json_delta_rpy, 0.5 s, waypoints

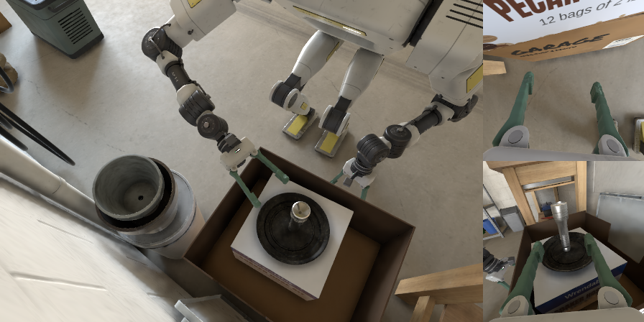R 668 101 604, 22 96 -17, 97 -22 0, 90. L 416 289 302, 30 5 -95, -30 -95 -14, 124. Camera 928 237 1311, -36 -32 -88, -59 81 -5

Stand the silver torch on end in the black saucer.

{"right": {"position": {"x": -3.6, "y": -14.0, "z": 1.0}, "rotation": {"roll": 0.1, "pitch": 0.1, "yaw": 0.3}}, "left": {"position": {"x": 0.0, "y": -0.1, "z": -0.2}}}
